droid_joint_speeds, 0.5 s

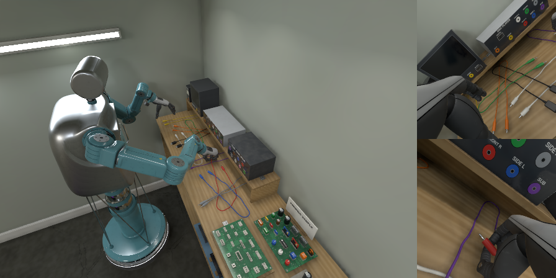R joints 73 30 -90 89 31 -65 87, 575 -132 824, 1 9 -100, 98 -20 -1, 0, tips 18 41 106, 19 50 107, 7 46 61. L joints 28 29 -10 141 27 -115 32, 415 240 986, 0 0 -100, -100 0 0, 96, tips 15 12 123, 21 -106 124, 4 -106 125. Torso joints 306. Base. Camera 219 -1002 1743, 29 73 -62, 92 -40 -4

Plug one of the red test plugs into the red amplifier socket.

[-0.03, -0.02, 0.00, -0.04, -0.03, 0.04, 0.00, 1.00, 0.000, 0.003, -0.002, 0.000, -0.002, -0.002, 0.000, -0.001, 0.003, 0.00, 0.00, 0.00, 0.00, 0.00, 0.00, 0.00, 0.00, 0.000, 0.000, 0.000, 0.000, 0.000, 0.000, 0.000, 0.000, 0.000, 0.000, 0.000, 0.000, 0.000]
